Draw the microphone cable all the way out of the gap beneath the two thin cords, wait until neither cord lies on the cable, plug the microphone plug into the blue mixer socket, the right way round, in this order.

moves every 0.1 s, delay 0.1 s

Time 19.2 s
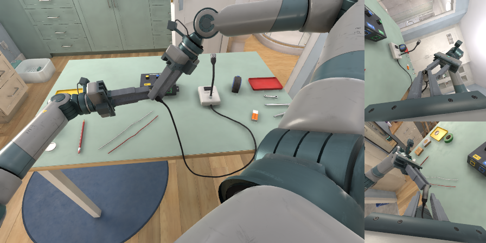C548 R478601363443580482549551571034e599533357 L474599368597502525506401485018e397594266

R500499498518504487500e473459504 L499499497483497514500
R500500498518504487500 L500499498483497515500
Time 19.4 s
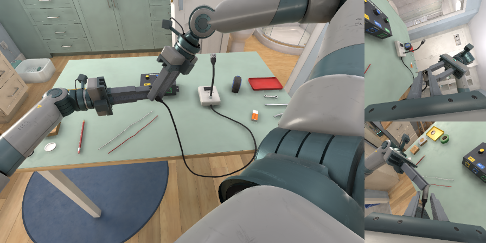C548 R478601363447584489553542574034e597529357 L474599368596509526512401492018e395591266

R501500500518504486500 L500499499483496515500
R501500500518504486500 L501499499483497515500
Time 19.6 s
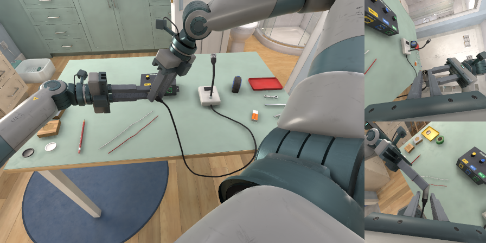C548 R479602363454589500557530576034e593522358 L474599368594520526520402503018e392584267

R501499500518503486500 L500498498483497514500
R501499499518503487500 L500498498483497514500
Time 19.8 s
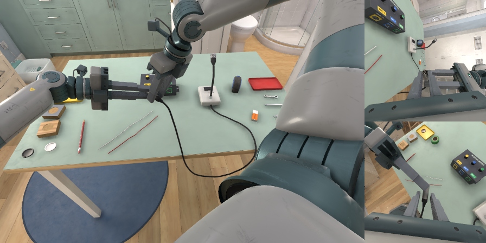C548 R479602364462592510561517577034e586513358 L475599368592531525528405513018e390576268

R501500499517503487500 L499498498483496514500
R501499499515503489500 L499499499486497512500
